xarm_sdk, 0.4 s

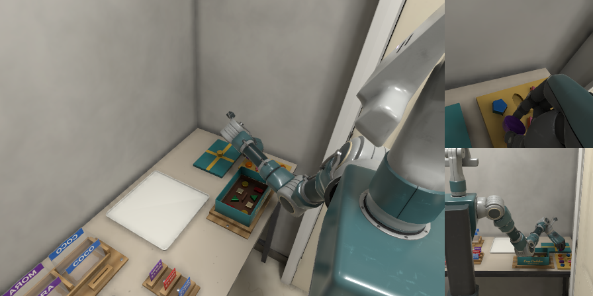R 400 -607 868, 19 -25 -95, -80 -61 0, 8, tips 15 30 124, 16 61 126, 6 44 65, -10 41 58, -22 41 53. Base. Camera 170 287 1628, 29 -72 -63, -92 -40 4
arm.set_servo_cartesian([400.5, -607.4, 868.0, -180.0, -18.0, -52.7])
arm.set_gripper_position(69)
arm.move_thumb(15.3, 29.7, 124.2)
arm.move_index(15.8, 61.1, 125.6)
arm.move_middle(6.3, 43.9, 65.3)
arm.move_ring(-9.6, 41.2, 58.4)
arm.move_little(-21.6, 41.1, 52.7)
base.move(0.0, 0.0, 0.0)

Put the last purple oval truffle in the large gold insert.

arm.set_servo_cartesian([347.5, -651.8, 853.4, -180.5, -18.2, -72.9])
arm.set_gripper_position(0)
arm.move_thumb(16.3, 36.5, 122.5)
arm.move_index(16.7, 54.4, 123.8)
arm.move_middle(6.2, 43.9, 65.1)
arm.move_ring(-9.8, 40.7, 59.0)
arm.move_little(-21.0, 40.4, 53.2)
base.move(0.0, -0.2, 0.0)
